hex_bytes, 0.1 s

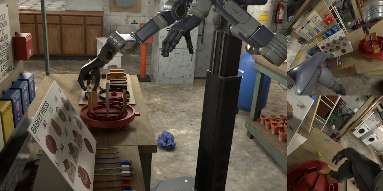R -221 448 1326, -2 100 -1, -100 -2 -4, 24, tips 15 27 125, 23 66 126, 6 66 125, -10 40 66, -22 40 58. L 135 237 1151, 0 100 0, 90 0 43, 96, tips 15 12 123, 21 -106 124, 4 -106 125, -13 -107 122, -28 -104 102. Base. Camera 621, 1 34 94, 100 -4 0

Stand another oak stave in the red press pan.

74881675C800800800BF38008008008008008008008008008008008008008008007F97FF802800800800000800800800800800800800800800800800800800800800800800800
